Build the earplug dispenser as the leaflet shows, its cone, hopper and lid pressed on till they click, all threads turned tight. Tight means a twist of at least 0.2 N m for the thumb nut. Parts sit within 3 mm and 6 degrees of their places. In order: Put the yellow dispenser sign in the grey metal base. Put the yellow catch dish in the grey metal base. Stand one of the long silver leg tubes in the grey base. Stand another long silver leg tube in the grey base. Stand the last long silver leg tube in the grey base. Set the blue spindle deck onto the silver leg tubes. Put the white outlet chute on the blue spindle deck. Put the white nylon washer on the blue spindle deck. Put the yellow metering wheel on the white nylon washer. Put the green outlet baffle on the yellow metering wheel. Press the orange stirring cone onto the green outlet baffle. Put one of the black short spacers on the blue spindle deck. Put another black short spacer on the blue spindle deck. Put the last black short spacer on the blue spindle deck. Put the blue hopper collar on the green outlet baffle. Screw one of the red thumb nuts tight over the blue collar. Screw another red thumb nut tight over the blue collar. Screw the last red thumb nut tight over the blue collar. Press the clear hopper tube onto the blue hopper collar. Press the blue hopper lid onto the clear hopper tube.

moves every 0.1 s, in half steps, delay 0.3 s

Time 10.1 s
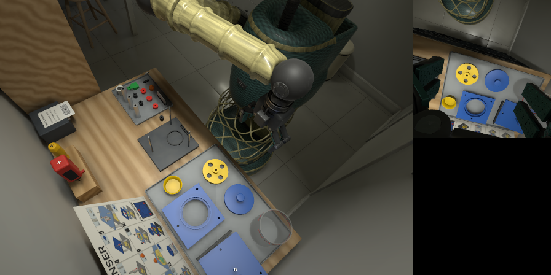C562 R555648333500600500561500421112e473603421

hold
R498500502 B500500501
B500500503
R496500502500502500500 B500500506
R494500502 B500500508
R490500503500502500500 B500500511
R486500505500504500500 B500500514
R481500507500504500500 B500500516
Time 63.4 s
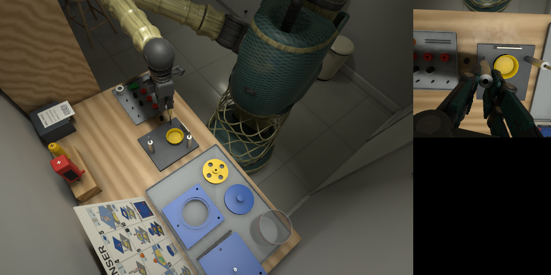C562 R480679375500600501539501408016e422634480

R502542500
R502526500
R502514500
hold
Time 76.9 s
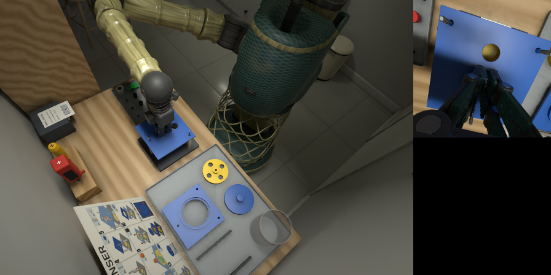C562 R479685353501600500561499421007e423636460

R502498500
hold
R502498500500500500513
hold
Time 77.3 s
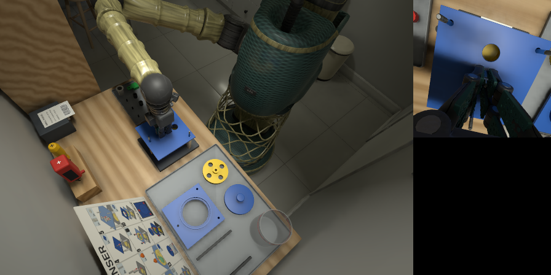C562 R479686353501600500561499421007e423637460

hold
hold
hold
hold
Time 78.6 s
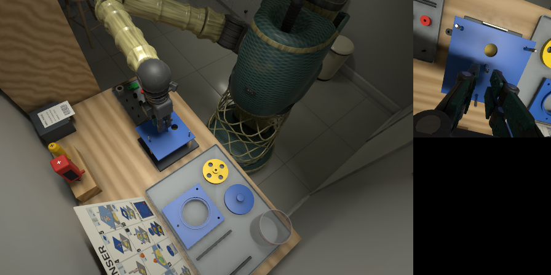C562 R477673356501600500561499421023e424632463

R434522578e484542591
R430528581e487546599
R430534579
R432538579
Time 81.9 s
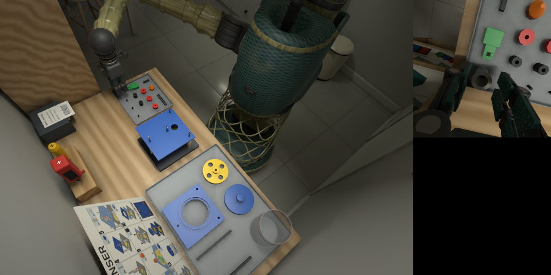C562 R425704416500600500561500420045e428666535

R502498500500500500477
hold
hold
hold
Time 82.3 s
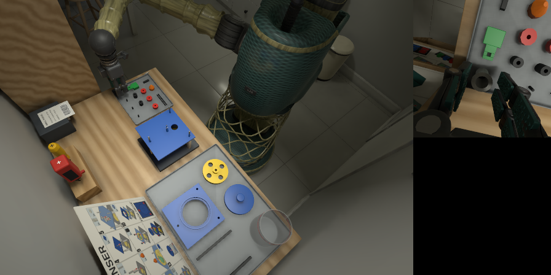C562 R425704416500600500561500420045e428666535

hold
hold
R502488498500500500493
R504476496500500500504
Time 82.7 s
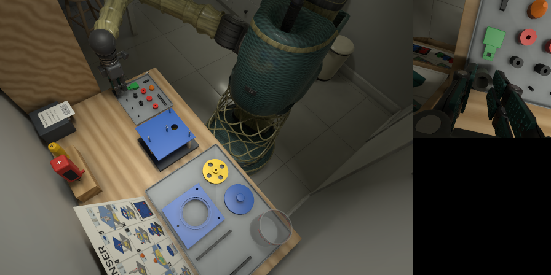C562 R425704416500600500561500420028e428666535

R521464481
R545458461e483482457
R564454442
R575452433
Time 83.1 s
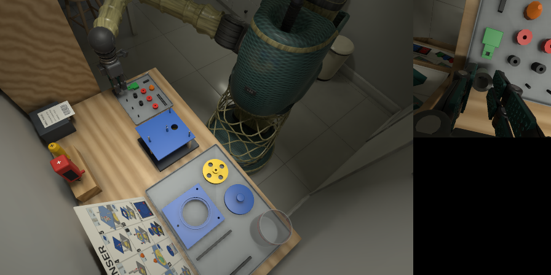C562 R427700414500600500561500420028e427664533

R579446431
R581448432
R581450432
R581452430
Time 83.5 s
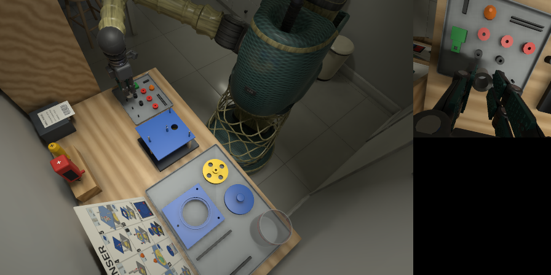C562 R442689400500600500561500420028e423655517

R579454429498498500500e496450408
R579460429e501454406
R581470432e505458406
R581478432e509460404
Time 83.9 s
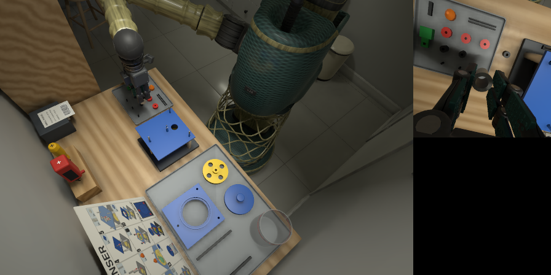C562 R460678385500600500561500421028e421643497

R579488431
R577498431
R566506441
R553512456
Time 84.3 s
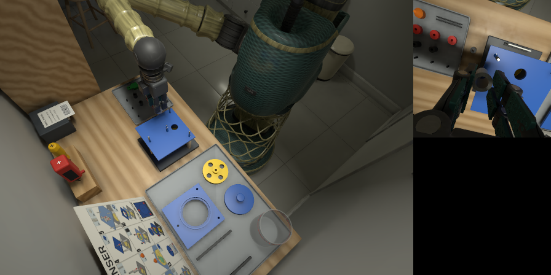C562 R477673370500600500561500421028e422634476

R528516476
R507516492
R500510500
hold
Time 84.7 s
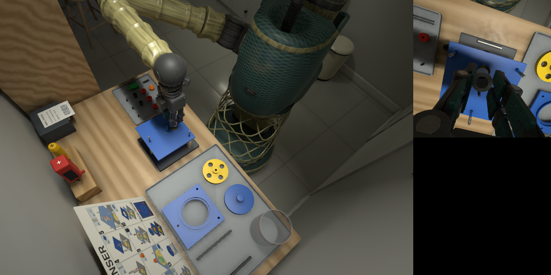C562 R489676360500600500561500421028e425630462

hold
hold
hold
hold
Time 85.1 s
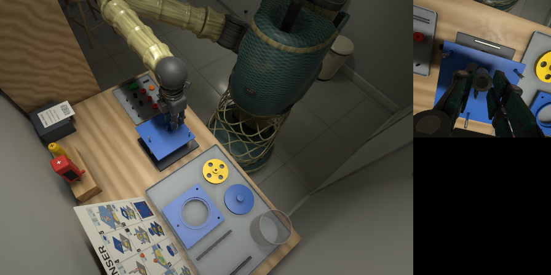C562 R489677360500600499561499421028e425630462

R500500502
R498500502
hold
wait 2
R502504500
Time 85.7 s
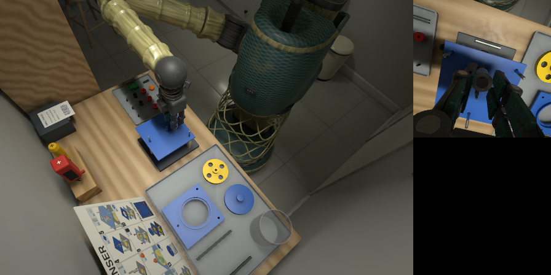C562 R488677360500600499561499421028e425631462

R502508500500500498500
R500508500
hold
hold
R502500498
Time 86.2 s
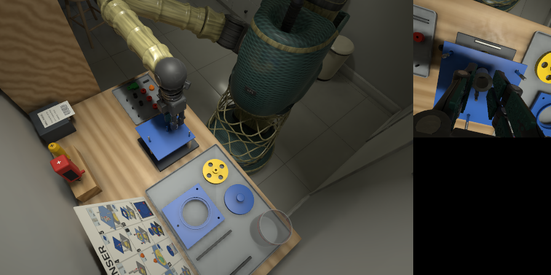C562 R488678360501600500561499421028e424631463

R502502500
hold
hold
R500502500
R500502500
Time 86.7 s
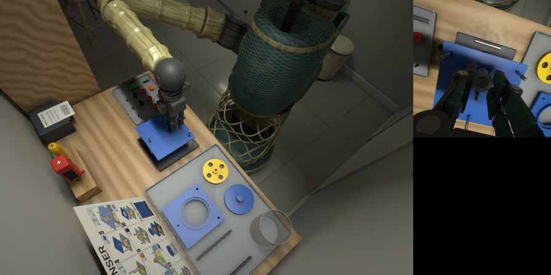C562 R489679360501600499561499421028e424631463

R500502500
R502502498
R502502498
hold
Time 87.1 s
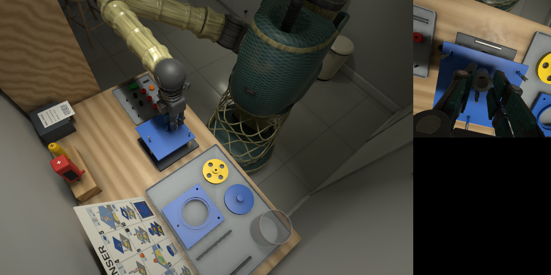C562 R488679360501600499561499421028e424632463

hold
R500512500
R500524500e496516494
R500528500
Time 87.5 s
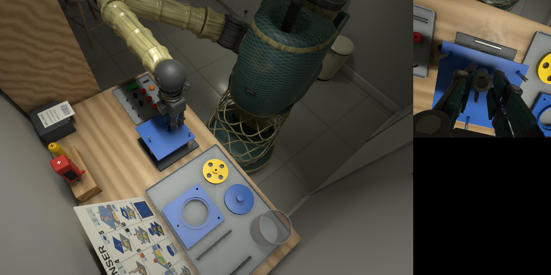C562 R488680360501600500561499421028e424632462

R500526500
R502518500
R502510500
hold
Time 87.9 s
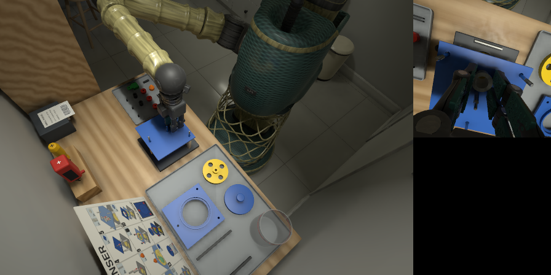C562 R488685360501600500561499421028e423635462

hold
hold
R502500500502500500512
hold
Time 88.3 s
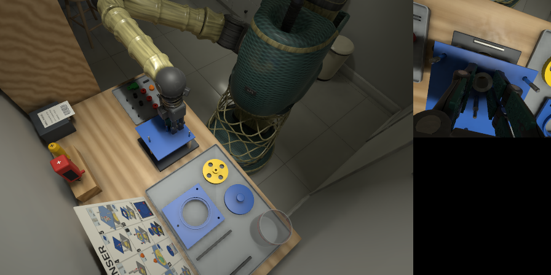C562 R488687360501600499561499421028e423635462

R500500500500500500500
hold
hold
hold
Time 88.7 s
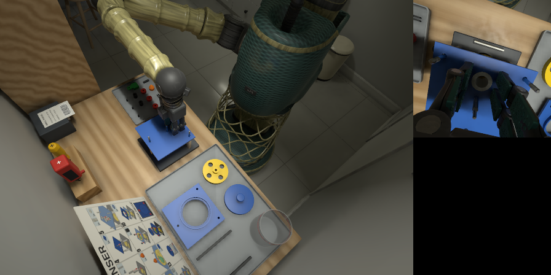C562 R489687360501600500561499421040e423635462

R502482498
R502466500
R500456500
R498454502500502500500
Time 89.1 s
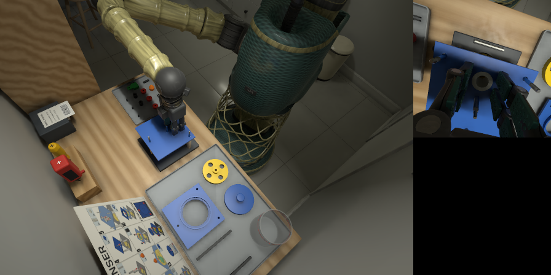C562 R488685360501600500561499421040e423635462

R490458521500510498500
R479466547502522498500
R466480578504538496500
R457496597504548494500e486526611
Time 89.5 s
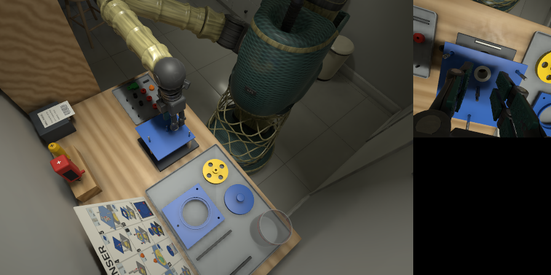C562 R488676362502600500559499419040e424631465

R450508607503552492500e487544629
R450516607503552492500e493550632
R453524605503552492500
R453532605503554492500
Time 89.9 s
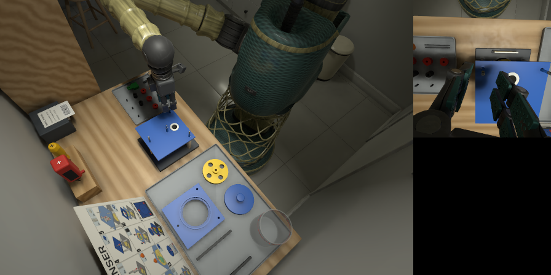C562 R478674382506600500529499404040e422636488

R452540607503554492500
R450542607501552492500
R451542605501552492500
R453544605501552492500
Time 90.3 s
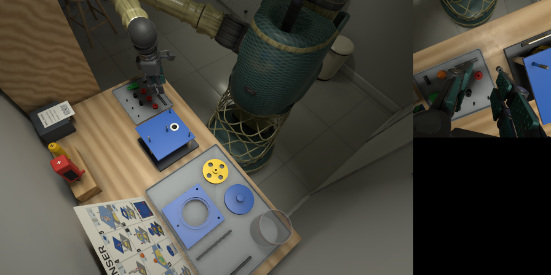C562 R468681405512599497488499401040e424650519

R455546601498550494500
R453544599496550494500
R453542599496550496500
R453540599498550496500
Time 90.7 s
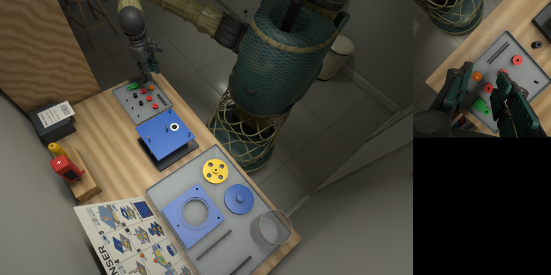C562 R457691428516598490451499413040e435670548

R462538584498542496500e579572580
R472536562498532498500e566552561
R484530533500518500500e540530535
R495522510e517510515
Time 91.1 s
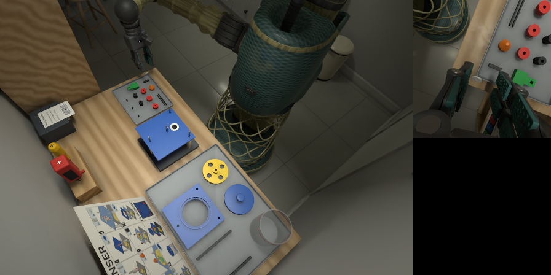C562 R447700449515597481423500436040e453690570

R500512500
hold
R500500500500500500500
R500500498
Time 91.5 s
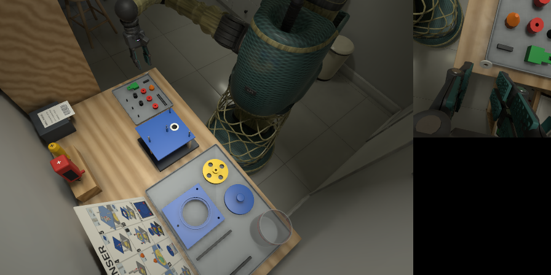C562 R445705454514597480418500442040e459694575

R502500498500500500491
R502510496500498500500
R503524492
R503530492500496500500
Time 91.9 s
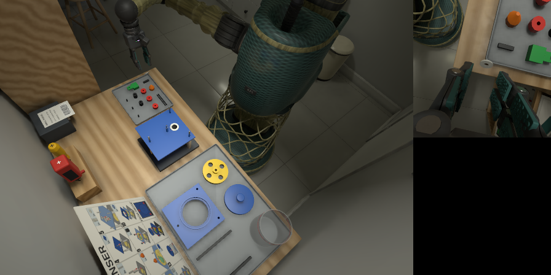C562 R445705454514597480418500442040e459694575

R503530492500496502500
R502520494
R502510496500498500500
hold
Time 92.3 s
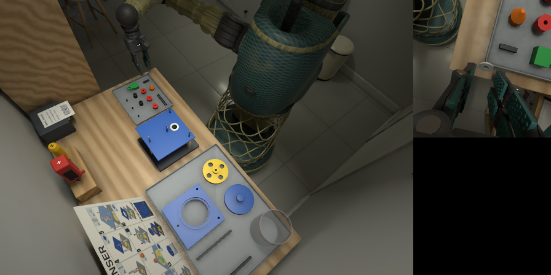C562 R445712452515597480420500440031e460694576

hold
hold
R500498498500500500490
hold
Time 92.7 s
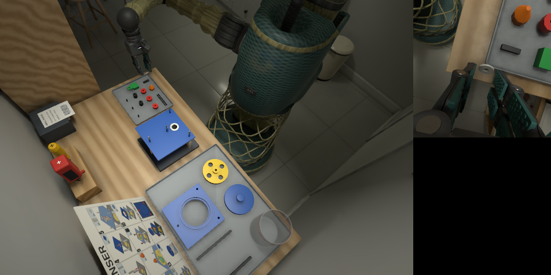C562 R445713452515597480420500440031e460694576

R502500500
hold
hold
hold
R500488498
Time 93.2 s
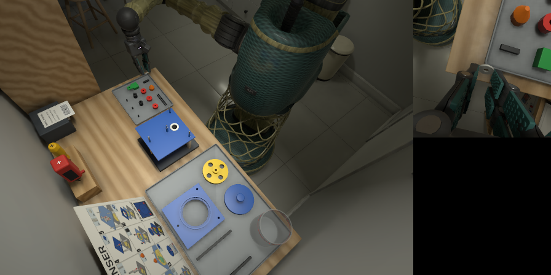C562 R446713452515597480420500440022e460694576

R502476496502500502500
R510466477506492504500
R517462453511482509500
R525460432515476513500
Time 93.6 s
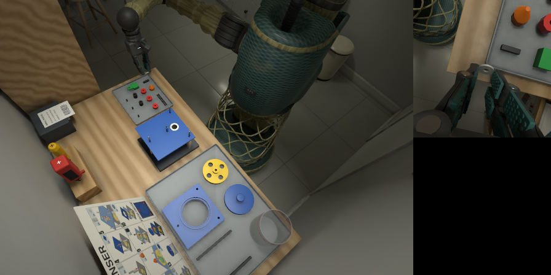C562 R445711452515597480420500440022e459694575

R532460420515472515500
R534458416517470517500
R532458416515468519500
R532456412513468521500
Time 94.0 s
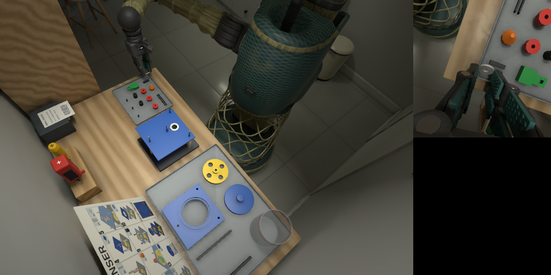C562 R450703440509599491430500429022e442679558

R532454412512468523500
R534454410512468523500e458410361
R537452406510466523500e470414360
R535452404508464525500e484414359
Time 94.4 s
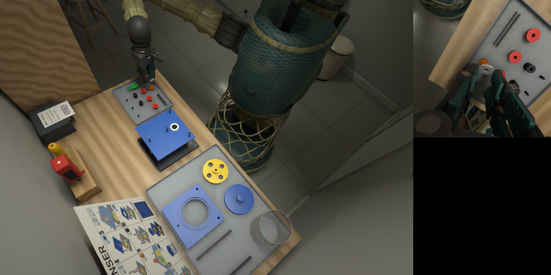C562 R457694422494600503449500414022e427657530

R535450400508464527500e496412357
R540452395506462528500e506418356
R540456391504462530500e516426361
R540462393500462530500e523436373
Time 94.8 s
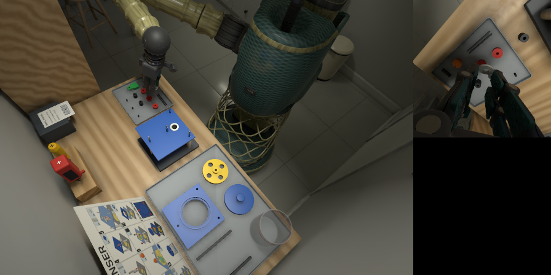C562 R464683401475596507473500404022e423638498

R540466393498460530500e542416393
R542474391496460532500e566382412
R539482399494464530500e579376429
R532492418494470524500e558420446
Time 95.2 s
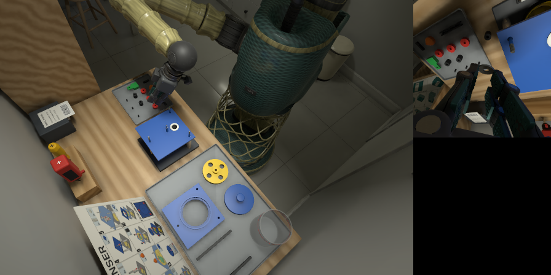C562 R473674377453588499502500400022e428620470

R518500445495478516500
R506508474496488506500
R500508494
hold
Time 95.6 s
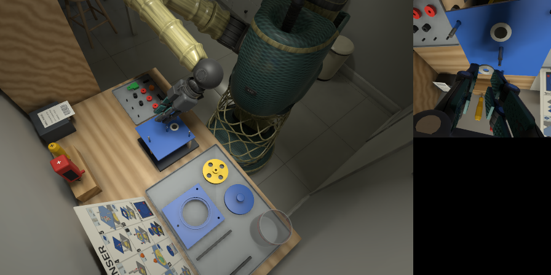C562 R481671357438576484526501404022e441602456

hold
hold
R500504502
R500508502
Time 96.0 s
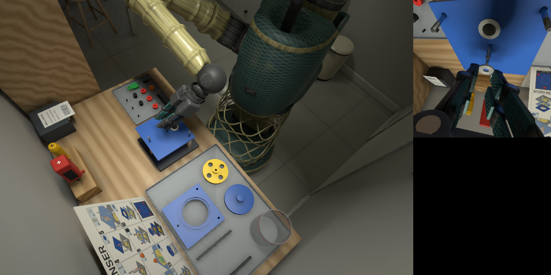C562 R481672355437575481529500404022e441603455

R500510500
R500510500
R502510500
R500510500
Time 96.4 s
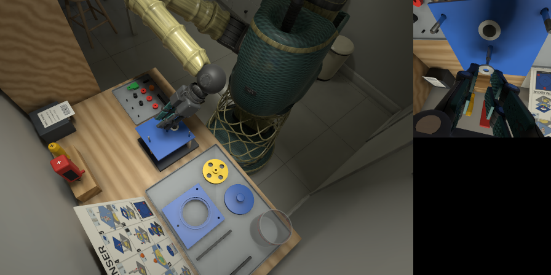C562 R481674355437576481529500404022e440604455

R500510500
R500508500
hold
hold
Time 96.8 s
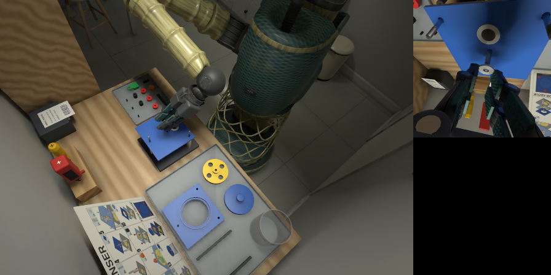C562 R481676355437576481529500404022e440604454

R502502498
hold
R502502500
R500502502
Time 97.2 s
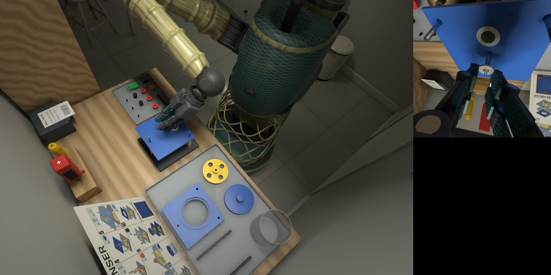C562 R481677355437576481529500404022e440604454

R498504502
hold
R500502498
R502504498
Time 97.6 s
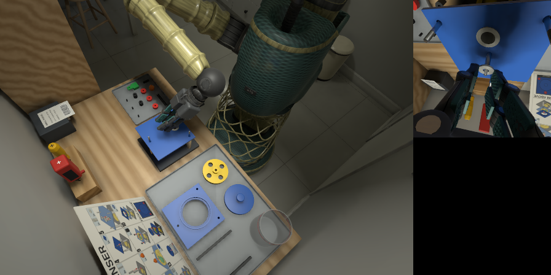C562 R481677355437576481529500404022e440605454

R502506500
R500504500
hold
hold
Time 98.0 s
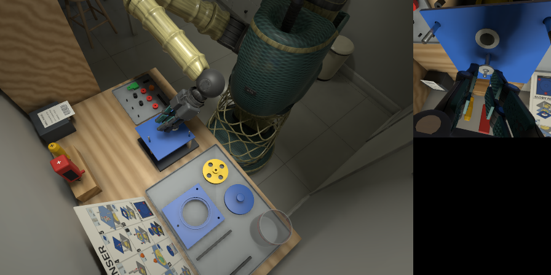C562 R481678355437576481529500404022e440605454

R500502500498500502500
R500500500498500504500
R500500500498500504500
R500502500
hold
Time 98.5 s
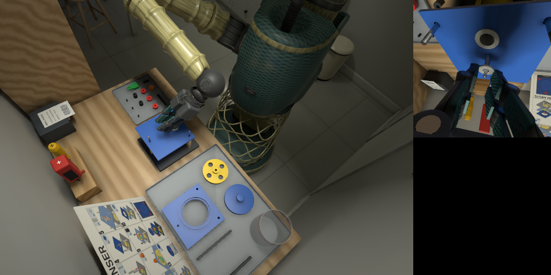C562 R481678355436575480529499404022e440604454

hold
hold
hold
R500504498
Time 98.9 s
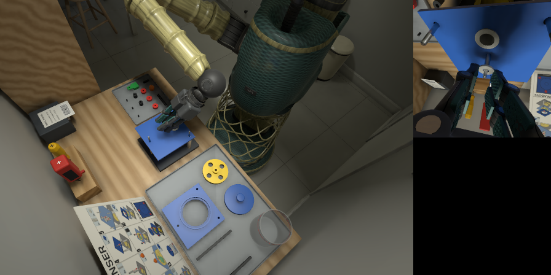C562 R481678355436574480529499404022e440604454

R502504498
R502504502
hold
hold
R498504500
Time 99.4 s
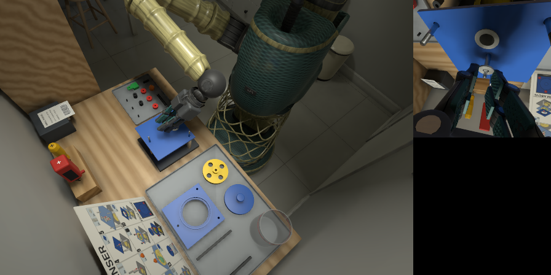C562 R481678355436574480529499404022e440604453

hold
hold
R500502500493498510500
R502500500487496517500
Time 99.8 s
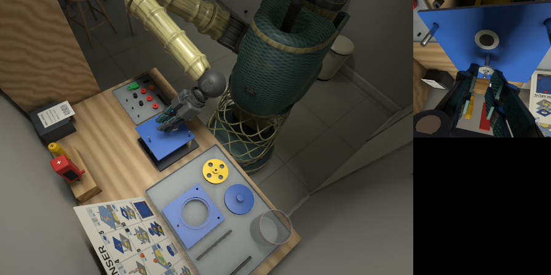C562 R481678355436574479529499404022e440604454

R502500500491498513500
R500502502
hold
R498502500
